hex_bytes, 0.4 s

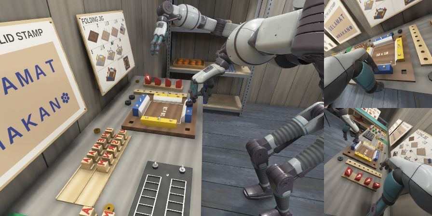R -2 269 1170, 0 100 -1, -35 -1 -94, 119, tips 22 -35 139, 30 150 140, 6 151 141. L 182 393 776, 0 100 0, 95 1 31, 24, tips 21 -25 154, 23 -85 154, 9 -55 93. Camera 479, 1 50 87, 100 -1 0

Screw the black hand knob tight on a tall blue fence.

80180880080080080000080080080080080080080080080061B6A780B800800800C758008008007F57B2810800800800
